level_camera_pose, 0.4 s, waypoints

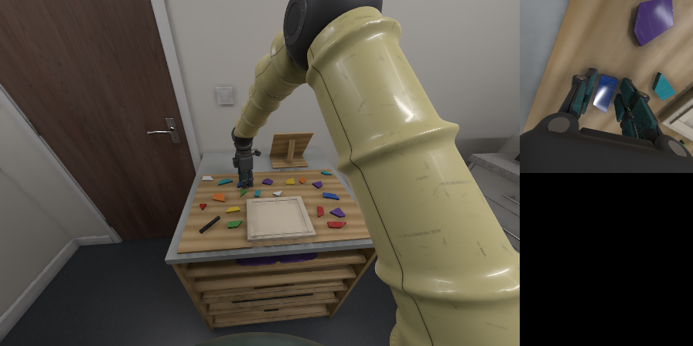R -66 501 642, 0 100 0, 36 0 -93, 41. Base. Camera 532, 0 58 82, 100 0 0
R483625410500600500536500407041 B500500500

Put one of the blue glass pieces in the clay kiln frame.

R483625411500600500536500407021
